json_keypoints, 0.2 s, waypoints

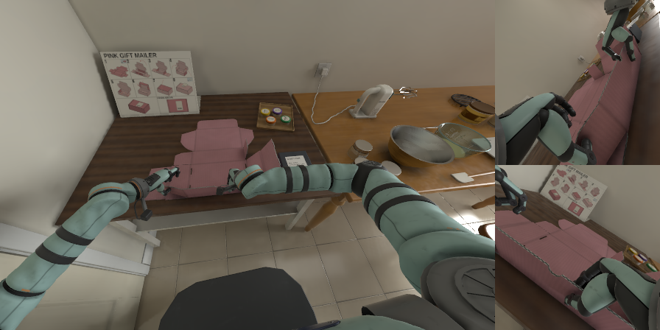R 465 -25 46, -1 28 -96, 100 -5 -3, 0, tips 13 27 103, 17 35 102, 4 37 102. L 503 169 65, 29 -24 -93, -72 58 -37, 28, tips 13 -11 92, 13 -66 91, 5 -36 62. Base. Head -11 43. Camera 151 -15 580, 60 -14 -79, -19 -98 3
{"right": {"points": [466.6, -58.8, 160.8, 454.9, -24.9, 45.8, 474.9, -25.9, 45.2], "thumb": [13.2, 26.9, 103.4], "index": [17.0, 35.4, 101.5], "middle": [3.7, 36.9, 102.4]}, "left": {"points": [467.9, 196.9, 176.0, 485.5, 182.5, 55.7, 519.9, 154.7, 73.6], "thumb": [13.3, -10.8, 92.4], "index": [13.2, -65.9, 91.1], "middle": [5.1, -36.4, 62.0]}, "base": [0.0, 0.0, 0.000], "head": [-0.191, 0.757]}

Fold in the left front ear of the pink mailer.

{"right": {"points": [467.4, -59.0, 148.7, 455.2, -25.5, 33.6, 475.1, -26.6, 32.9], "thumb": [17.7, 61.8, 84.1], "index": [15.3, 20.2, 91.4], "middle": [4.7, 28.5, 97.5]}, "left": {"points": [498.2, 186.0, 174.5, 512.9, 169.1, 54.2, 542.5, 135.9, 72.1], "thumb": [11.8, -10.8, 89.7], "index": [13.4, -68.1, 91.2], "middle": [5.1, -36.6, 63.1]}, "base": [0.1, 0.1, 0.000], "head": [-0.189, 0.757]}
